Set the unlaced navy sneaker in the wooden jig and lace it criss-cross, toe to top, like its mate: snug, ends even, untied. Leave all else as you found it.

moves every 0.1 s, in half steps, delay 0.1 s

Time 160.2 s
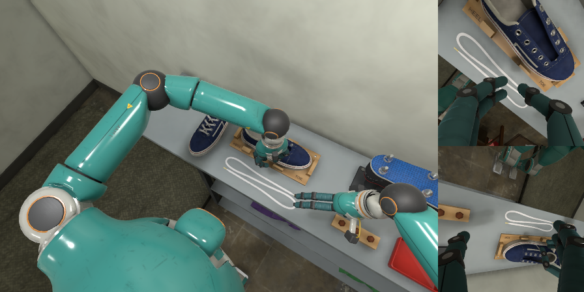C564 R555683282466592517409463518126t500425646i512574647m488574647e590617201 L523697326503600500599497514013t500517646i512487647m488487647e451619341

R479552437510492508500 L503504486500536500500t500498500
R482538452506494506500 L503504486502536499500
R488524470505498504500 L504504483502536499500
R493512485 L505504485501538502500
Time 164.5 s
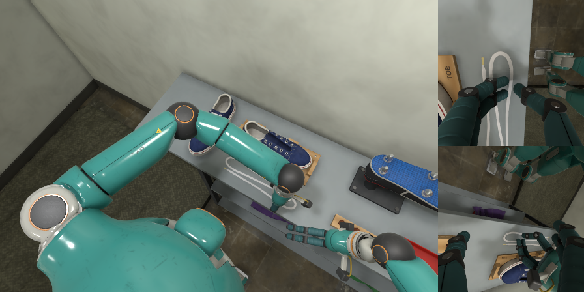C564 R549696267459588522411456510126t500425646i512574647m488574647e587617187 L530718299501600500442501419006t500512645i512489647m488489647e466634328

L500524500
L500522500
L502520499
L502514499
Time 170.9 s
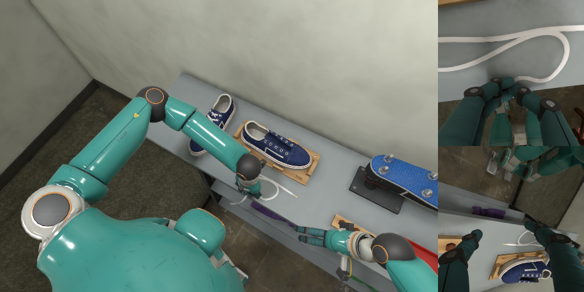C564 R549696267459588522411456510074t500445650i512526652m488547650e587617187 L505724309501600500573499432000t500505644i512497646m488497645e445635343

Rt500511498i500480492m500493498
Rt500512497i500485492m500495498
Rt500512496i500490493
Ri500493493
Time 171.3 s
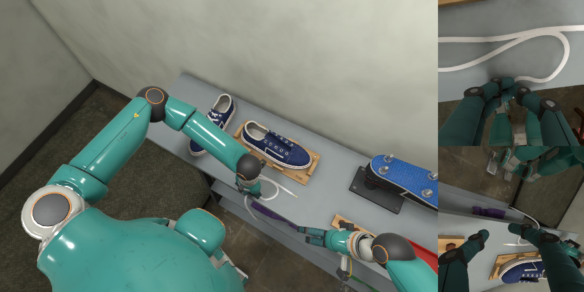C564 R549696267459588522411456510043t500460648i512500642m488538647e587617187 L505724309501600500573499432000t500505644i512497646m488497645e445635343

Ri500494493
Ri500495493
hold
Ri500498498
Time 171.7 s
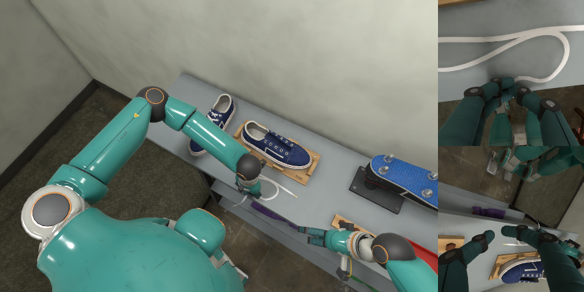C564 R549696267459588522411456510033t500466645i512494635m488538646e587617187 L505724309501600500573499432000t500505644i512497646m488497645e445635343

hold
hold
hold
hold
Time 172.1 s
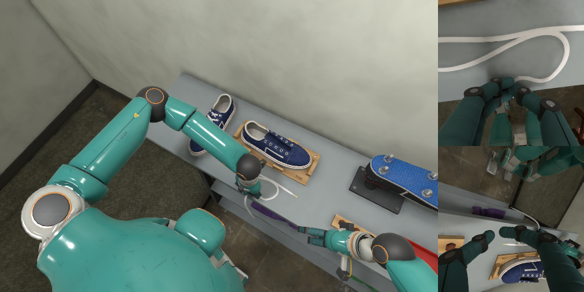C564 R549696267459588522411456510032t500466645i512492633m488538646e587617187 L505724309501600500573499432000t500505644i512497646m488497645e445635343

hold
hold
hold
hold
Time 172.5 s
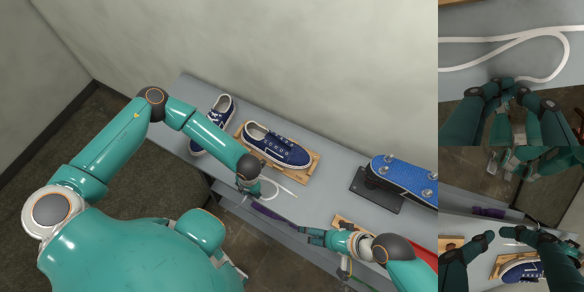C564 R549696267459588522411456510032t500466645i512492633m488538646e587617187 L505724309501600500573499432000t500505644i512497646m488497645e445635343

hold
hold
hold
hold
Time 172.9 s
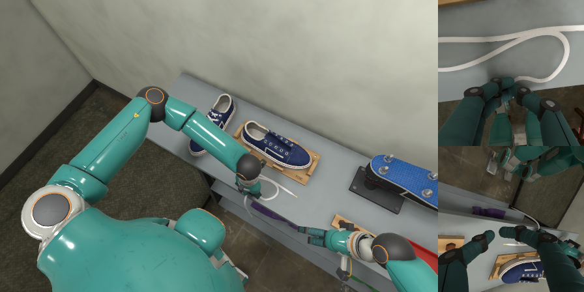C564 R549696267459588522411456510032t500466645i512492633m488538646e587617187 L505724309501600500573499432000t500505644i512497646m488497645e445635343

hold
hold
hold
hold
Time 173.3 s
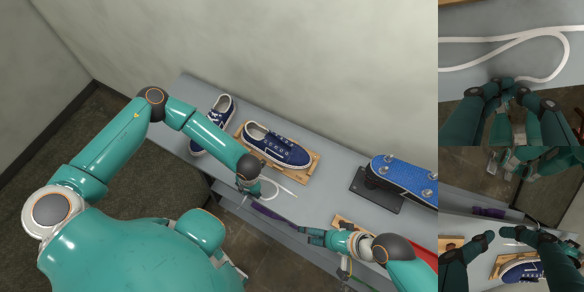C564 R549696267459588522411456510032t500466645i512492633m488538646e587617187 L505724309501600500573499432000t500505644i512497646m488497645e445635343

hold
hold
hold
hold
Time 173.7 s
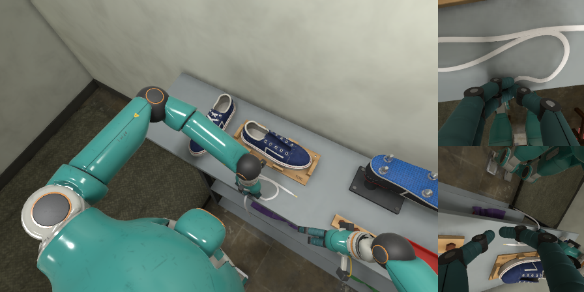C564 R549696267459588522411456510032t500466645i512492633m488538646e587617187 L505724309501600500573499432000t500505644i512497646m488497645e445635343

hold
hold
hold
hold
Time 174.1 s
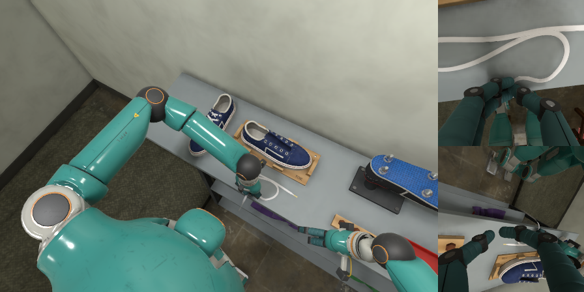C564 R549696267459588522411456510032t500466645i512492633m488538646e587617187 L505724309501600500573499432000t500505644i512497646m488497645e445635343

hold
hold
hold
hold
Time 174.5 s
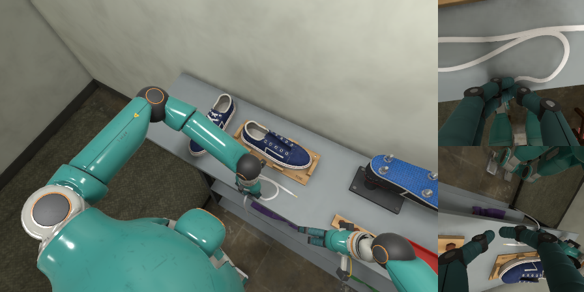C564 R549696267459588522411456510032t500466645i512492633m488538646e587617187 L505724309501600500573499432000t500505644i512497646m488497645e445635343

hold
hold
hold
hold
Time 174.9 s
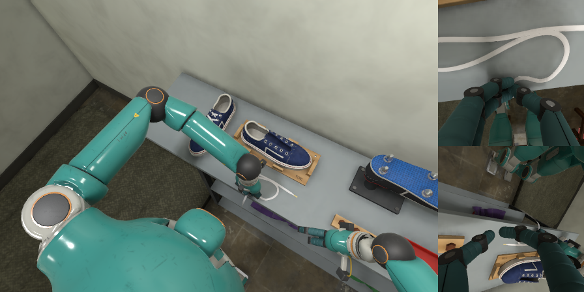C564 R549696267459588522411456510032t500466645i512492633m488538646e587617187 L505724309501600500573499432000t500505644i512497646m488497645e445635343

hold
hold
hold
hold
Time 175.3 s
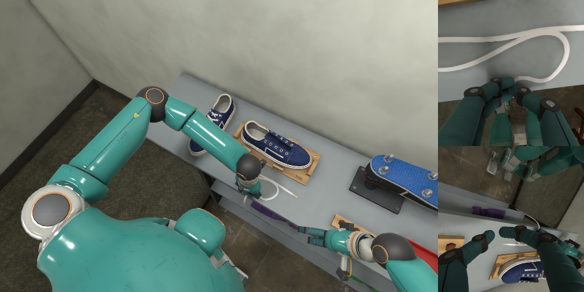C564 R549696267459588522411456510032t500466645i512492633m488538646e587617187 L505724309501600500573499432000t500505644i512497646m488497645e445635343

hold
hold
hold
hold
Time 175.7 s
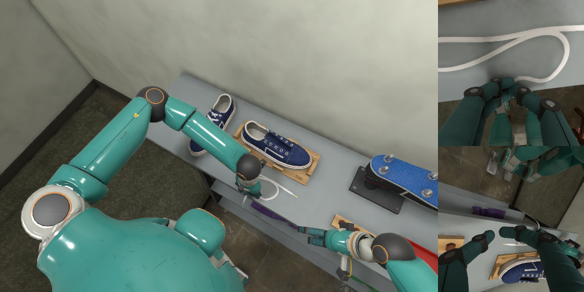C564 R549696267459588522411456510032t500466645i512492633m488538646e587617187 L505724309501600500573499432000t500505644i512497646m488497645e445635343

hold
hold
hold
hold
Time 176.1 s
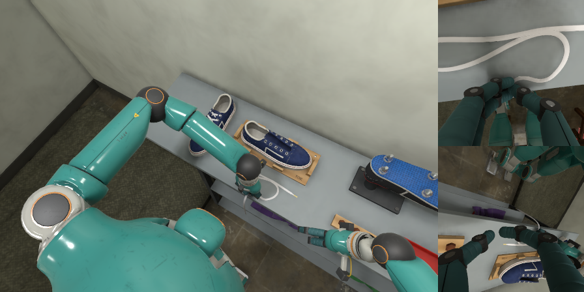C564 R549696267459588522411456510032t500466645i512492633m488538646e587617187 L505724309501600500573499432000t500505644i512497646m488497645e445635343

hold
hold
hold
hold
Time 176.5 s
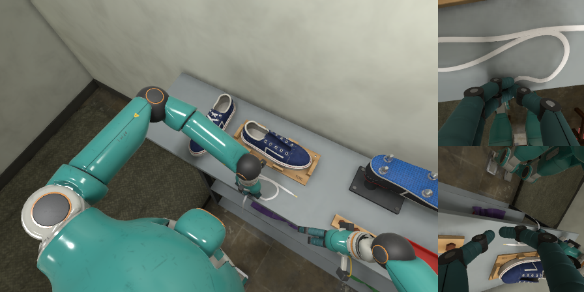C564 R549696267459588522411456510032t500466645i512492633m488538646e587617187 L505724309501600500573499432000t500505644i512497646m488497645e445635343

hold
hold
hold
hold
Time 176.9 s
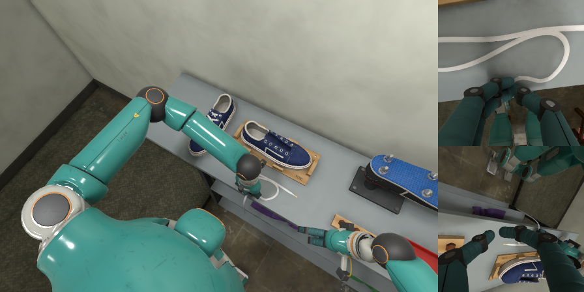C564 R549696267459588522411456510032t500466645i512492633m488538646e587617187 L505724309501600500573499432000t500505644i512497646m488497645e445635343

hold
hold
hold
hold
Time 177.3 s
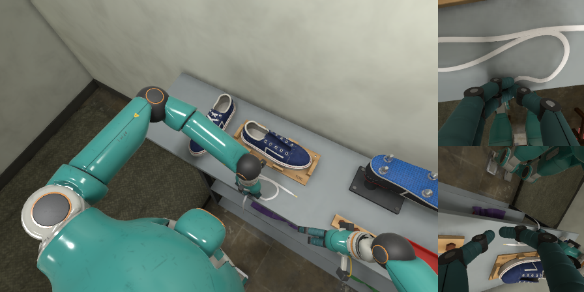C564 R549696267459588522411456510032t500466645i512492633m488538646e587617187 L505724309501600500573499432000t500505644i512497646m488497645e445635343

hold
hold
hold
hold
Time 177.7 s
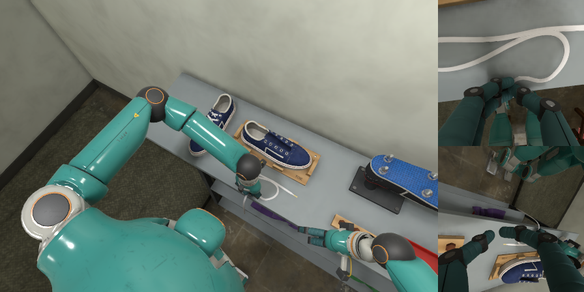C564 R549696267459588522411456510032t500466645i512492633m488538646e587617187 L505724309501600500573499432000t500505644i512497646m488497645e445635343

hold
R493512500500502500500e502500506
R483526499500504500500
R466544498498508501500
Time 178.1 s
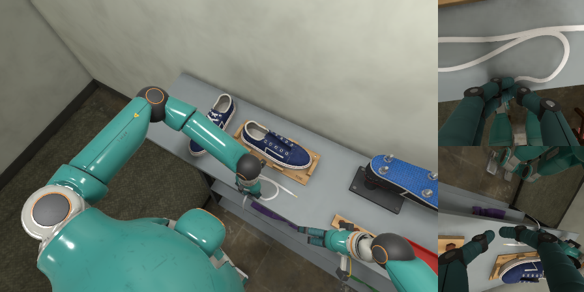C564 R548698267459588523411456511032t500466645i512492633m488538646e588618188 L505724309501600500573499432000t500505644i512497646m488497645e445636343

R454562494498514501500
R442574494500518500500
R436580496499518498500
R431578504502518496500
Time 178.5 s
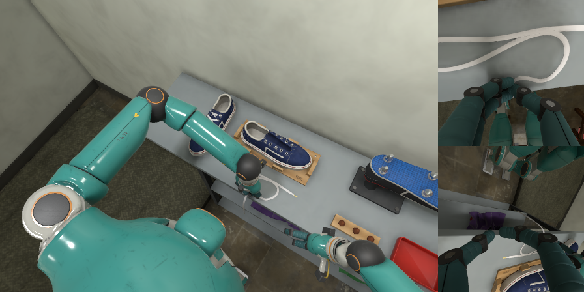C564 R538712267462589526412456520032t500466645i512492633m488538646e589629193 L505724309501600500573499432000t500505644i512497646m488497645e445636343

R428572513506518491500
R423564525510518486500
R422558538517520482500
R423552547520520480500
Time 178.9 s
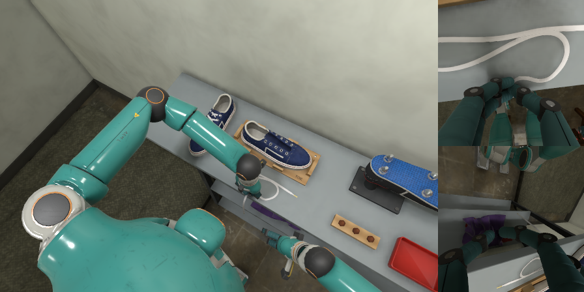C564 R522727270472589535413461529032t500466645i512492633m488538646e585654201 L505724309501600500573499432000t500505644i512497646m488497645e445636343

R426544552522520479500
R436534555523518481500
R444522557528514484500
R457510556530510488500
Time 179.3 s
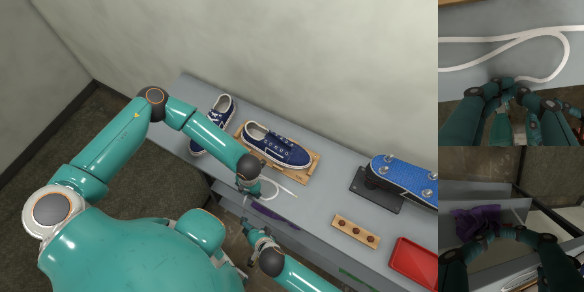C564 R508735280487586550412467534032t500466645i512492633m488538646e574675206 L505724309501600500573499432000t500505644i512497646m488497645e445636343

R467502549528508492500
R479498537523506495500
R487498525514504496500
R496500512508502497500
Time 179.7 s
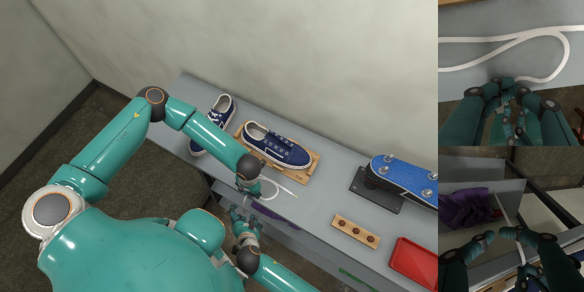C564 R501736291496575566412466533032t500466645i512492633m488538646e562688208 L505724309501600500573499432000t500505644i512497646m488497645e445636343

hold
hold
R500500500
hold
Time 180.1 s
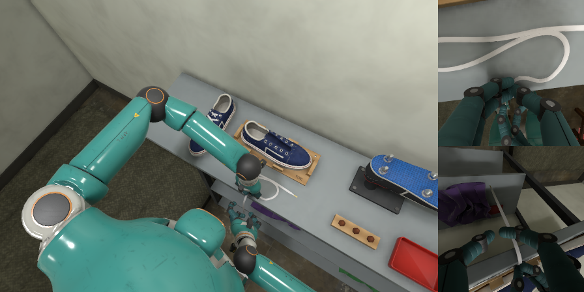C564 R500736293497573569412466533032t500466645i512492633m488538646e561689208 L505724309501600500573499432000t500505644i512497646m488497645e445636343

hold
hold
hold
hold
